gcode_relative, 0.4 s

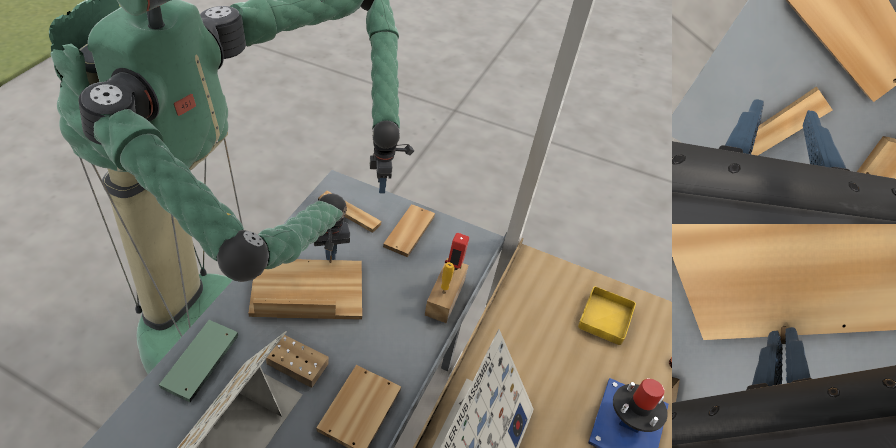R 574 62 50, 0 0 -100, -78 -62 0, 6. L 598 363 131, 1 -1 -100, 50 -87 1, 45. Base. Camera 1259 -1173 1612, -34 62 -71, 87 49 2

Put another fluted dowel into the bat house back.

T1 G91 G1 X0.2 Y0.0 Z-9.5 A0.0 B0.0 C0.0 S0.1
T2 G91 G1 X-0.3 Y0.0 Z0.2
